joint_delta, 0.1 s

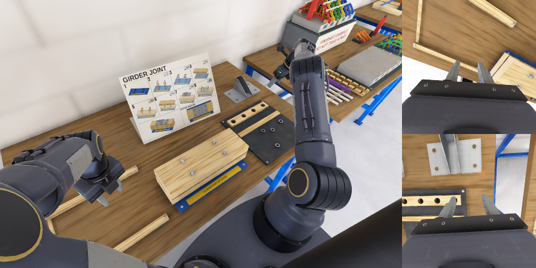R joints 34 58 -44 35 44 70 115, 537 -662 119, 32 4 -95, 5 -100 -2, 62. L joints 1 18 4 114 -27 53 41, 400 225 172, 0 0 -100, 35 -94 0, 42. Torso joints 581. Base. Camera 43 192 760, 51 -41 -76, -59 -80 3

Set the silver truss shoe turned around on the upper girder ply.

R481501486543508430571500 L500500500500500500500499
